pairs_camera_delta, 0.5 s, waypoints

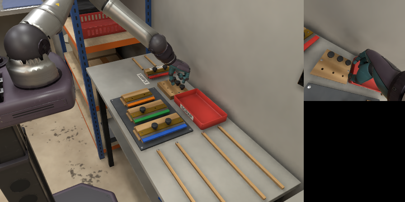R 122 -88 1137, -1 80 60, 95 -19 26, 22, tips 15 21 124, 15 73 125, 6 43 74, -10 40 66, -21 39 59. Base. Camera 1552, 0 -79 -61

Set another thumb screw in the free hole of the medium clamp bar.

position x=+22 y=+2 z=+30 rotation rx=+0.3 ry=-6.2 rz=-5.1 grip=-1 thumb thumb_x=+0 thumb_y=+0 thumb_z=+0 index index_x=+0 index_y=+0 index_z=+0 middle middle_x=+0 middle_y=+0 middle_z=+0 ring ring_x=+0 ring_y=+0 ring_z=+0 little little_x=+0 little_y=+0 little_z=+0
